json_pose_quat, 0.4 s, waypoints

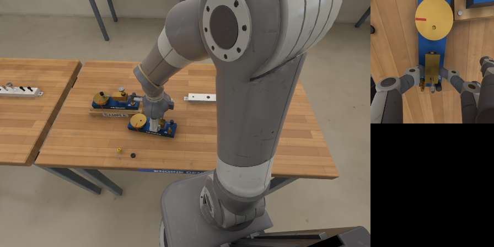R 444 125 71, 7 2 -100, 88 -47 5, 25, tips 0 -27 177, 30 103 173, 0 21 179, -30 100 174. Base. Camera 6 137 721, 51 -15 -85, -28 -96 0
{"arm": {"position": [0.444, 0.125, 0.071], "rotation": [0.008, 0.857, 0.514, 0.038], "gripper": 0.025, "thumb": [0.000, -0.027, 0.177], "index": [0.030, 0.103, 0.173], "middle": [0.000, 0.021, 0.179], "ring": [-0.030, 0.100, 0.174]}, "base": [0.000, 0.000, 0.000]}

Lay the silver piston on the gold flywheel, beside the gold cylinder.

{"arm": {"position": [0.443, 0.125, 0.069], "rotation": [0.008, 0.857, 0.514, 0.037], "gripper": 0.152, "thumb": [0.000, -0.092, 0.176], "index": [0.030, 0.124, 0.157], "middle": [0.000, 0.087, 0.179], "ring": [-0.030, 0.125, 0.157]}}
